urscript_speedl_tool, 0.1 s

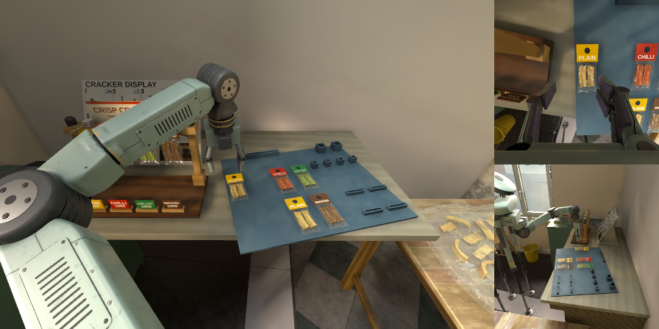R -62 365 499, 0 99 16, 98 -3 20, 71. Base. Head -20 36. Camera 492, 0 59 81, 100 0 0

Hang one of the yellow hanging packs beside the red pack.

speedl(in_tool([0.012, 0.087, 0.113, 0.12, -0.41, -0.09]), a=5)
rq_move(105)
set_base([0.000, 0.000, 0.00])
set_head([0.00, 0.00])
